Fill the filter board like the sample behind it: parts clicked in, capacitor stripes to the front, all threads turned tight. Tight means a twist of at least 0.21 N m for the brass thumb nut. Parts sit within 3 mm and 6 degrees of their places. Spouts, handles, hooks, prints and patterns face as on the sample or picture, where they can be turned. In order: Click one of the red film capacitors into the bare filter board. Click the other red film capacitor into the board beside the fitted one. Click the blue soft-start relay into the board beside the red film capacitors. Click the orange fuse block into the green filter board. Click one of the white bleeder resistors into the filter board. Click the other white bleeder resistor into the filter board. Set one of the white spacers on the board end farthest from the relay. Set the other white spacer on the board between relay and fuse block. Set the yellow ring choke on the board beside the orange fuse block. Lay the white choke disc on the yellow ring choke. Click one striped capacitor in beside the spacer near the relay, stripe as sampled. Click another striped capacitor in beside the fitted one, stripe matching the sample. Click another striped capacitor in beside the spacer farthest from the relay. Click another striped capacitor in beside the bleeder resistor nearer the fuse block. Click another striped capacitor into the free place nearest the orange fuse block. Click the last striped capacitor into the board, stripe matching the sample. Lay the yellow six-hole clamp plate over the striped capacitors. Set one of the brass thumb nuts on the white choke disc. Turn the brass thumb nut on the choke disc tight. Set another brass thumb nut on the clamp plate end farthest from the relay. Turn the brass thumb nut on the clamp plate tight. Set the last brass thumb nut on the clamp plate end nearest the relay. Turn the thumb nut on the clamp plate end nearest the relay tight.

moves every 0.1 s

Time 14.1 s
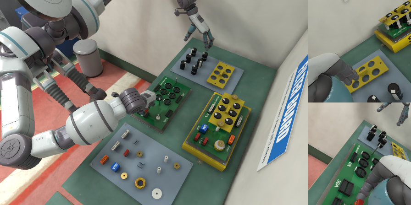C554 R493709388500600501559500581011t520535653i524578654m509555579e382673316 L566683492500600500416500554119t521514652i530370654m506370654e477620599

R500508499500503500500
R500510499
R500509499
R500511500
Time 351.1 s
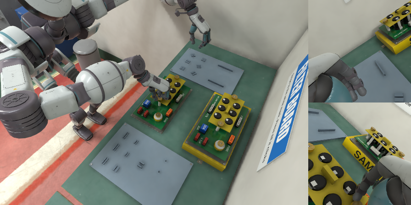C554 R511703404504600499598496481007t514538653i530576655m509556587e402629329 L567684492500600499415501553029t522467653i534418655m509417654e483650601

Rt512515496i495486496
Rt511516495
Rt503499499i498502499
Rt501496499i500504499
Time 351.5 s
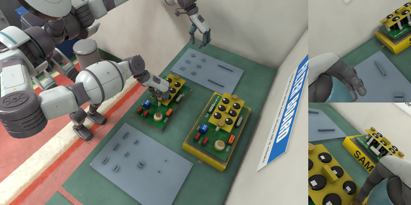C554 R511703404504600499598496481011t521536654i523578655m509556587e402629329 L567684492500600499415501553029t522467653i534418655m509417654e483650601

Rt499497500i502504500
Rt493499500i507501500
Rt487504500i513497500
Rt484508500i515493500
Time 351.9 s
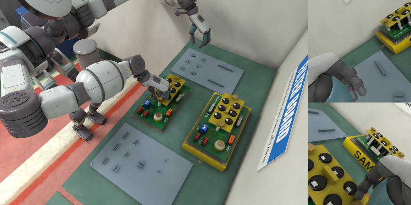C554 R511703404504600499598496481015t514534653i531581655m509556587e402629329 L567684492500600499415501553029t522467653i534418655m509417654e483650601

Rt489509500i511492500
Rt498510500i502491499
Rt507513499i495487497
Rt512514498i493485496
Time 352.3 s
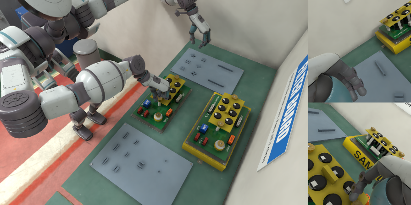C554 R511703404504600499598496481000t505544653i540571654m509556587e402629329 L567684492500600499415501553029t522467653i534418655m509417654e483650601

Rt514510499i494489497
Ri494490496
Rt513509498i493490495
Rt514510497i493490495
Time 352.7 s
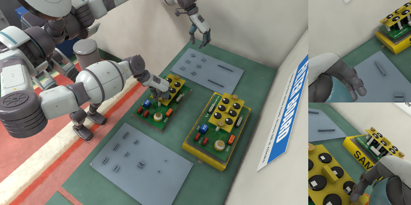C554 R511703404504600499598496481001t508543654i537572655m509556587e402629329 L567684492500600499415501553029t522467653i534418655m509417654e483650601

Rt515511497i493489495
Rt516512496i493488495
Rt516513496i494487495
Rt514515495i495486495
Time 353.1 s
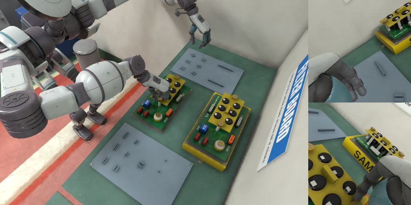C554 R511703404504600499598496481009t517538654i528577655m509556587e402629329 L567684492500600499415501553029t522467653i534418655m509417654e483650601

hold
Rt502500500i497501500
Rt500497500i499504500
Rt500496500i500504500
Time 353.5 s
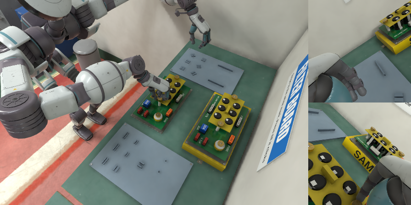C554 R511703404504600499598496481013t522535654i523580655m509556587e402629329 L567684492500600499415501553029t522467653i534418655m509417654e483650601

Rt496498499i505502499
Rt489501500i511499500
Rt484506500i515494500
Rt485509500i513492500
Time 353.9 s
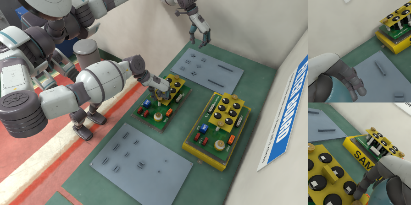C554 R511703404504600499598496481013t511535654i535580655m509556587e402629329 L567684492500600499415501553029t522467653i534418655m509417654e483650601

Rt494510499i506491499
Rt504512499i497489498
R500501500t511514498i493486496
Rt514509500i494489497
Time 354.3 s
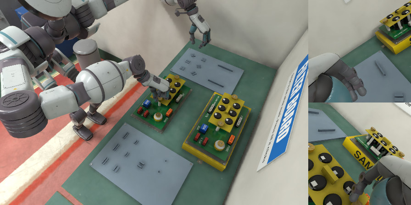C554 R511703404504600499598496481000t506545653i539570654m509556587e402629329 L567684492500600499415501553029t522467653i534418655m509417654e483650601

Ri494490497
Rt513508499i494491496
Rt513509498i493490496
Rt514510497i494490495
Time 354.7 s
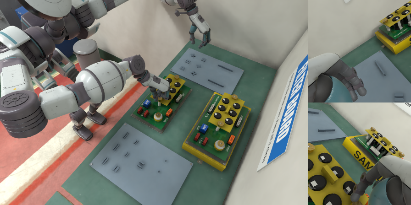C554 R511703404504600499598496481002t509542654i535573655m509556587e402629329 L567684492500600499415501553029t522467653i534418655m509417654e483650601

Rt514511496i493489495
Rt514513496i494488495
Rt513514495i494487495
Rt512515495
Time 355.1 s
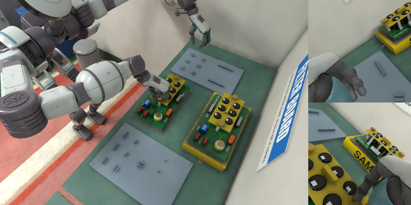C554 R511703404504600499598496481009t517538654i527577655m509556587e402629329 L567684492500600499415501553029t522467653i534418655m509417654e483650601

Rt505500500i496501500
Rt503498500i499503500
Rt502496500i500505500
Rt499497500i503503500
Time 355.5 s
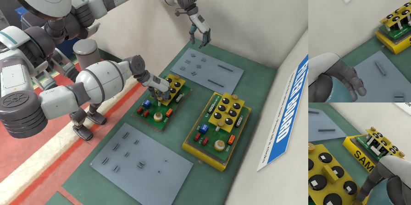C554 R511704404504600499598496481014t522534654i524581655m509556587e402629329 L567684492500600499415501553029t522467653i534418655m509417654e483650601

Rt492500500i508500500
Rt485505500i513496500
Rt484509500i514492500
Rt490509499i509492499
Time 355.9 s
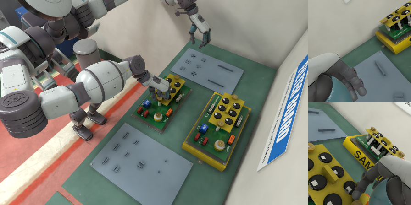C554 R511704404503600499598496481010t508537654i537578655m509556587e402629329 L567684492500600499415501553029t522467653i534418655m509417654e483650601

Rt500511499i501490498
Rt509513499i495487497
Rt512514498i493486496
Rt513509499i494490497
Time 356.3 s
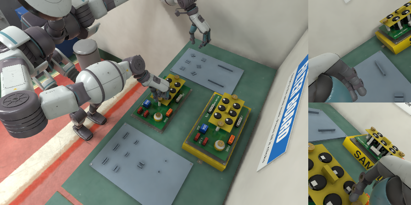C554 R511703404504600499598496481000t506545653i539570654m509556587e402629329 L567684492500600499415501553029t522467653i534418655m509417654e483650601

Rt513508499
Rt514508498i494490496
Rt514510497i493490495
Rt515511497i493490495
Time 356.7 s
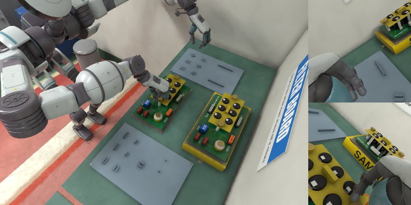C554 R511703404504600499598496481003t510541653i535573655m509556587e402629329 L567684492500600499415501553029t522467653i534418655m509417654e483650601

Rt515512496i493489495
Rt515514496i494488496
Rt514515495i495486495
Ri497486495
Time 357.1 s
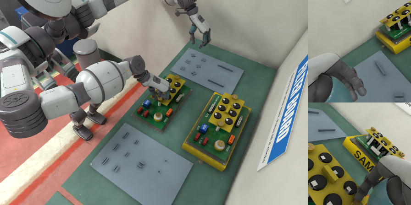C554 R511704404504600499598496481009t517537654i527577655m509556587e402629329 L567684492500600499415501553029t522467653i534418655m509417654e483650601

Rt503499499i497501499
Rt501497500i499504500
Rt500497500i501504500
Rt495499500i506502500
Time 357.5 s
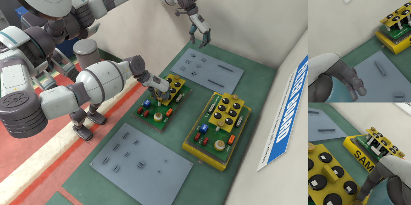C554 R511704404504600499598496481015t522534653i524581655m509556587e402629329 L567684492500600499415501553029t522467653i534418655m509417654e483650601

Rt488502500i512498500
Rt484507500i515494500
Rt486509500i512492500
Rt495510499i504491499
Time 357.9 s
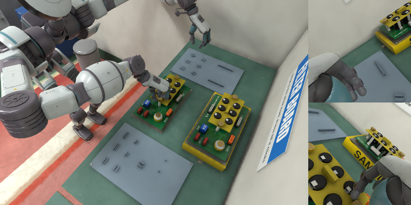C554 R511704404504600499598496481007t505539654i540577655m509556587e402629329 L567684492500600499415501553029t522467653i534418655m509417654e483650601

Rt505512499i496488498
Rt512514498i493485496
Rt514509500i494489497
Rt513509499i494490496
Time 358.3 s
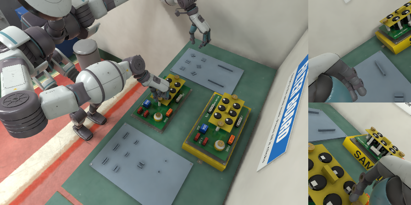C554 R511703404504600499598496481000t506544653i539571655m509556587e402629329 L567684492500600499415501553029t522467653i534418655m509417654e483650601

Rt514508499i494490496
Rt514509497i493490495
Rt515510497i493489495
Rt515512496i493489495
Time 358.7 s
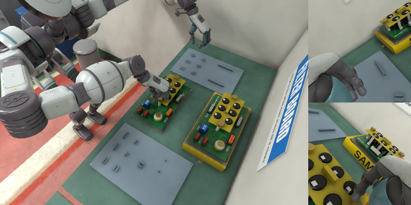C554 R511704404504600499598496481005t510540653i534574655m509556587e402629329 L567684492500600499415501553029t522467653i534418655m509417654e483650601

Rt515513496i494488495
Rt515515496i495487495
Ri497485495
Rt505500500i497500500
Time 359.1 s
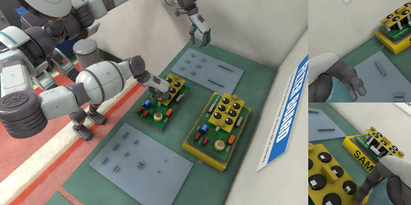C554 R511704404504600499598496481010t520537654i525578655m509556587e402629329 L567684492500600499415501553029t522467653i534418655m509417654e483650601

Rt502497499i498503499
Rt501496499i500504499
Rt498498499i503502499
Rt491501500i509499500
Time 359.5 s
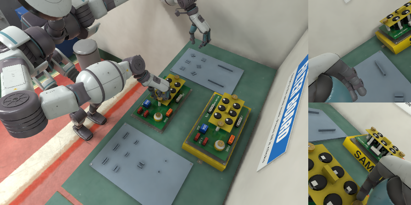C554 R511704404504600499598496481016t521533653i525582654m509556587e402629329 L567684492500600499415501553029t522467653i534418655m509417654e483650601

Rt485505500i514495500
Rt484509500i514492500
Rt492509500i508492500
Rt502511500i500490499
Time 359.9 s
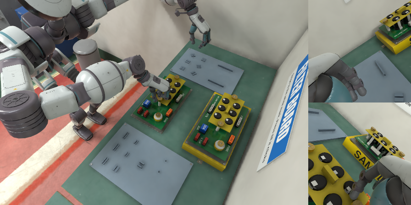C554 R511704404504600499598496481005t504541653i541575655m509556587e402629329 L567684492500600499415501553029t522467653i534418655m509417654e483650601

Rt510514499i493486497
Rt512514498i493486496
Rt513509499i494490497
Rt513508499i494490496
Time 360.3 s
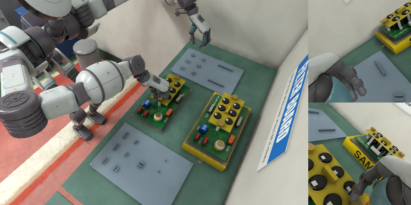C554 R511703404504600499598496481000t507544653i538571655m509556587e402629329 L567684492500600499415501553029t522467653i534418655m509417654e483650601

Rt514509498i494490495
Rt513510497i493490495
Rt514512496i493489495
Rt514513496i493488495
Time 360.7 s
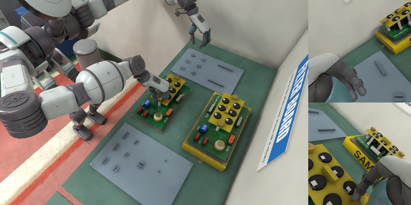C554 R511704404504600499598496481006t513539654i532575655m509556587e402629329 L567684492500600499415501553029t522467653i534418655m509417654e483650601

Rt513514495i495487495
Rt511515495i496486495
Rt510516495
Rt503498500i498502500
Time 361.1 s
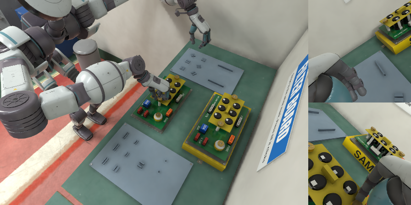C554 R511704404503600499598496481010t521537653i524577655m509556587e402629329 L567684492500600499415501553029t522467653i534418655m509417654e483650601

Rt501496500i499505500
Rt499496500i501505500
Rt493499500i507502500
Rt487503500i513497500
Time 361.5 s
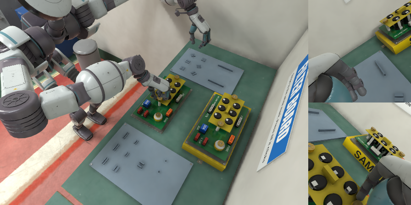C554 R511704404504600499598496481016t520533654i526582655m509556587e402629329 L567684492500600499415501553029t522467653i534418655m509417654e483650601

Rt484508500i515492500
Rt489509500i511491500
Rt498510499i503491499
Rt507513499i495488497
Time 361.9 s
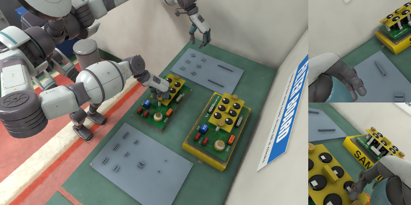C554 R511704404504600499598496481002t505542654i541573655m509556587e402629329 L567684492500600499415501553029t522467653i534418655m509417654e483650601

Rt511514498i492486496
Rt513509499i494490497
hold
Rt513509499i494490496
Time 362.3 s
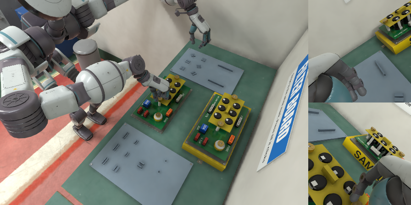C554 R511703404504600499598496481000t508543654i538571655m509556587e402629329 L567684492500600499415501553029t522467653i534418655m509417654e483650601

Rt513510497i493490495
Rt515510497i493490495
Rt515512496i493489495
Rt515513496i494488495
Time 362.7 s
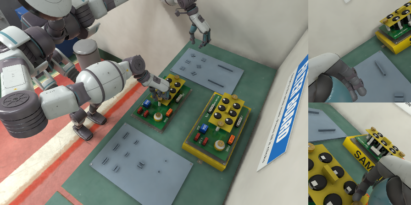C554 R511704404504600499598496481007t513539653i531576655m509556587e402629329 L567684492500600499415501553029t522467653i534418655m509417654e483650601

Rt514515495i495487495
R500500500t512516495
Rt505499500i497501500
Rt504496500i499504500
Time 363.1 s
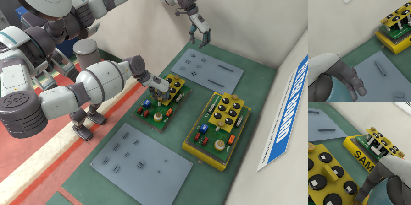C554 R511704404504600499598496481010t519537653i524578655m509556587e402629329 L567684492500600499415501553029t522467653i534418655m509417654e483650601

Rt503496500i500505500
Rt497498500i504503500
Rt489502500i510499500
Rt484506500i514494500
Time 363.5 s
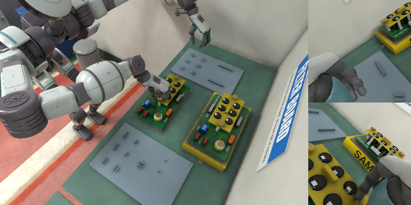C554 R511704404504600499598496481015t517533654i529582655m509556587e402629329 L567684492500600499415501553029t522467653i534418655m509417654e483650601

Rt485509500i513492500
Rt493509499i506491499
Rt504512499i498489498
Rt511514498i493486496
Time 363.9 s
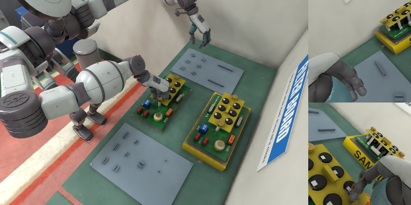C554 R511704404504600499598496481000t505544653i540571654m509556587e402629329 L567684492500600499415501553029t522467653i534418655m509417654e483650601

Rt514509500
Rt513508499
Rt513508499i494490496
Rt513509498i493490496
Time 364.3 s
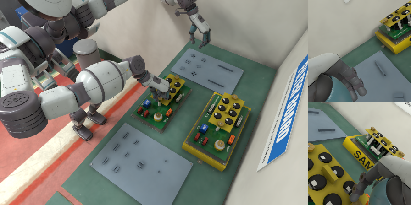C554 R511704404504600499598496481000t508544653i537571655m509556587e402629329 L567684492500600499415501553029t522467653i534418655m509417654e483650601

Rt515509497i493490495
Rt516510497i493490495
Rt517512496i494489495
Rt516513496i494488495
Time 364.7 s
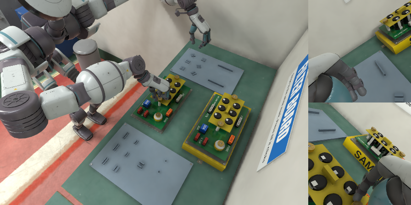C554 R511704404504600499598496481006t512539653i530575655m509556587e402629329 L567684492500600499415501553029t522467653i534418655m509417654e483650601

Rt515514496
Rt508499500i495501500
Rt507497500i498503500
Rt505496500i499505500
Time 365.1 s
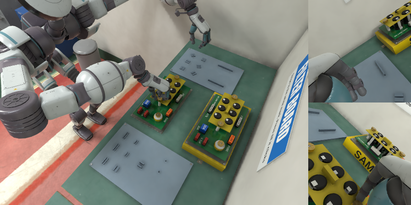C554 R511704404504600499598496481011t518536653i524578655m509556587e402629329 L567684492500600499415501553029t522467653i534418655m509417654e483650601

Rt500497500i502503500
Rt493500500i508501500
Rt486504500i514496500
Rt485509500i515492500
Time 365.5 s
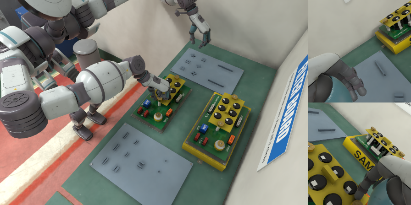C554 R511704404504600499598496481014t514534653i532581655m509556587e402629329 L567684492500600499415501553029t522467653i534418655m509417654e483650601

Rt490509500i509491500
Rt500511499i501490498
Rt508513499i494487497
Rt512514498i493486495
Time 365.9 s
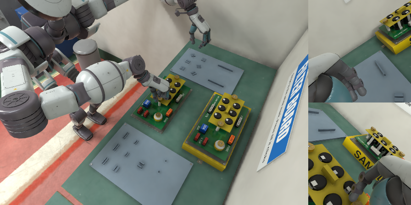C554 R511704404504600499598496481000t506544653i540570654m509556587e402629329 L567684492500600499415501553029t522467653i534418655m509417654e483650601

Rt513509500i494490497
Rt513508499i494491496
Rt514508498i493491496
Rt515509497i493490495
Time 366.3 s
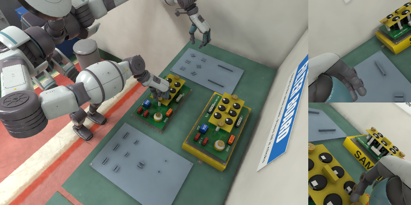C554 R511704404504600499598496481000t506544653i537572655m509556587e402629329 L567684492500600499415501553029t522467653i534418655m509417654e483650601

Rt517510497i493490495
Rt517511497i493489495
Rt518512497i494489496
Ri495488496
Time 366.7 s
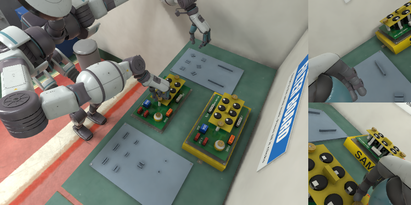C554 R511704405504600499598496482006t510540652i529575655m509556587e402629329 L567684492500600499415501553029t522467653i534418655m509417654e483650601

Rt517514497
Rt513512497i498489496
Rt511503499i498497498
Rt507494500i499505500
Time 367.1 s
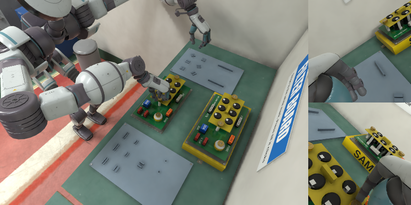C554 R511704403504600499598496481008t516539653i524577654m509556587e402629329 L567684492500600499415501553029t522467653i534418655m509417654e483650601

Ri499506500
hold
hold
hold
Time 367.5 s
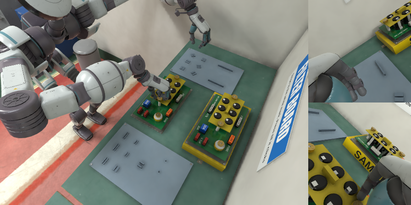C554 R511704404504600499598496481016t522533653i523583654m509556587e402629329 L567684493500600499415501553029t522467653i534418655m509417654e483650601

hold
Rm500499502
Rm499500503
hold
Rt500501500i500499500m500499504
R499501501t500504500i500496500
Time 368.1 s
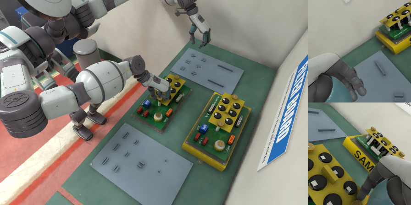C554 R511704404504600499598496481016t522533653i523583655m508555590e402629329 L567684492500600499415501553029t522467653i534418655m509417654e483650601

hold
Ri500496500
R500500500500501500500t500503500i500501500
R500500500500507500500t500504499i501494499
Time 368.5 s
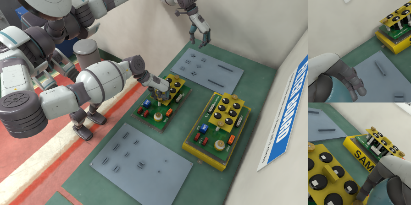C554 R511704404504600499598496480011t522536653i523581655m509554592e402629329 L567684492500600499415501553029t522467653i534418655m509417654e483650601

R500500500500512500500t501513497i502486496m500500496
R500500501500515500500t502520494i504478493
R500500501500516500500t502520494i503479493m500500496e513492511
R500500500500516500500t503521494i503478493m500500496
